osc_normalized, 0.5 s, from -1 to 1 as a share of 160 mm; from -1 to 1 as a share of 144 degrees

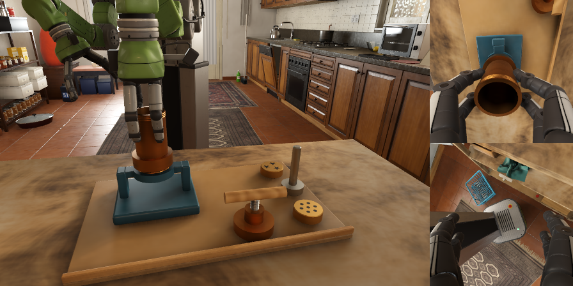R 267 -6 156, -18 43 -88, 89 -31 -33, 126, tips 18 -74 147, 18 74 147, -18 74 147, -18 -74 147. L 501 402 156, 0 -1 -100, 79 61 0, 41, tips 19 24 145, 18 -33 146, -18 -28 146, -18 21 144. Base. Camera 849 722 328, -81 -44 -39, -48 88 0

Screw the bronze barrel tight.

[0.000, 0.000, 0.000, 0.000, 0.000, 0.000, -1.00, 0.000, 0.000, 0.000, 0.000, 0.000, 0.000, 0.000, 0.000, 0.000, 0.000, 0.000, 0.000, -0.002, -0.003, 0.004, 0.001, 0.001, -0.101, 0.59, -0.003, 0.025, 0.009, 0.000, -0.025, 0.016, 0.000, -0.025, 0.016, 0.000, 0.022, 0.016, 0.000, 0.000, 0.000]
